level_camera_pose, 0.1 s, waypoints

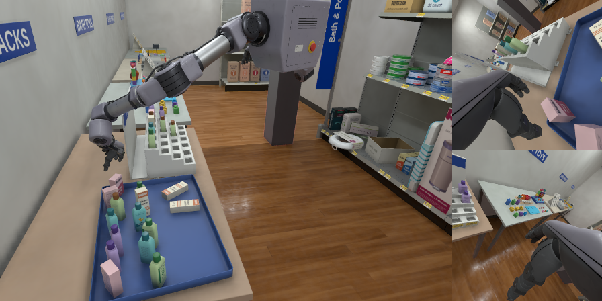R 155 274 1726, 0 100 0, -66 0 75, 96, tips 15 -12 123, 26 105 124, 5 106 125, -16 106 122, -40 102 103. L -453 574 1019, -34 94 9, -22 1 -97, 70, tips 15 -4 125, 24 -89 126, 5 -90 126, -11 -40 66, -27 -38 59. Base. Camera 742, 1 44 90, 100 -3 0
R539568682500600500434500575096t500500500i500500500m500500500r500500500l500500500 L387644505466594509478501403070t500500500i500500500m500500500r500500500l500500500 B500500500

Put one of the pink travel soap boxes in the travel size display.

R539569682 L387657507466594507479500402071
